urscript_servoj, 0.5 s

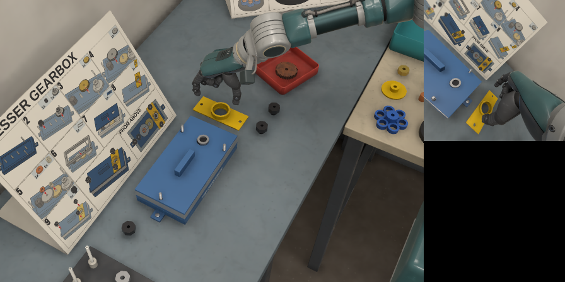R joints 102 64 -116 101 72 -41 35, 588 -264 93, 0 1 -100, 98 22 0, 51, tips 15 2 125, 15 92 125, 7 43 74, -10 41 66, -22 40 59. Torso joints 697. Base. Camera 171 486 1043, 30 -53 -79, -87 -50 0
servoj([1.7833, 1.1146, -2.0189, 1.7638, 1.2507, -0.7240, 0.6070])
rq_move(120)
set_thumb([0.015, 0.002, 0.125])
set_index([0.015, 0.092, 0.125])
set_middle([0.007, 0.043, 0.074])
set_ring([-0.010, 0.041, 0.066])
set_little([-0.022, 0.040, 0.059])
set_torso([0.697])
set_base([0.000, 0.000, 0.0000])

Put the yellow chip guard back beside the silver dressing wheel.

servoj([1.6029, 1.1033, -1.9678, 1.7225, 0.9673, -0.7259, 0.9418])
set_thumb([0.015, 0.001, 0.124])
set_middle([0.007, 0.044, 0.073])
set_little([-0.021, 0.039, 0.059])
set_torso([0.706])
set_base([0.000, 0.000, 0.0004])
